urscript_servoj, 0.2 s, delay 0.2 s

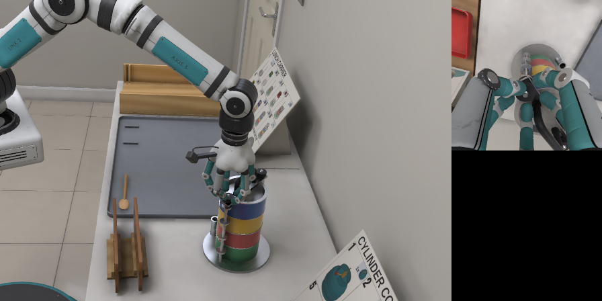R joints 43 38 81 0 61 -72, 510 -424 226, 0 0 -100, 87 49 0, 28, tips 0 -15 141, 25 -7 147, 17 19 146, -15 21 147, -24 -8 147. Torso joints 697. Base. Camera -69 -1286 997, 46 71 -53, 87 -49 9
servoj([0.7552, 0.6640, 1.4127, -0.0024, 1.0684, -1.2619])
rq_move(209)
set_thumb([0.000, -0.015, 0.141])
set_index([0.025, -0.007, 0.147])
set_middle([0.017, 0.019, 0.146])
set_ring([-0.015, 0.021, 0.147])
set_little([-0.024, -0.008, 0.147])
set_torso([0.697])
set_base([0.000, 0.000, 0.0000])

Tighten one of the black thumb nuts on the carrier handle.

servoj([0.7580, 0.6809, 1.4162, 0.0060, 1.0468, -1.3053])
rq_move(189)
set_thumb([0.000, -0.035, 0.150])
set_index([0.024, -0.007, 0.146])
set_middle([0.014, 0.020, 0.146])
set_ring([-0.014, 0.020, 0.147])
set_little([-0.024, -0.007, 0.146])
set_torso([0.696])
set_base([0.000, 0.000, -0.0002])
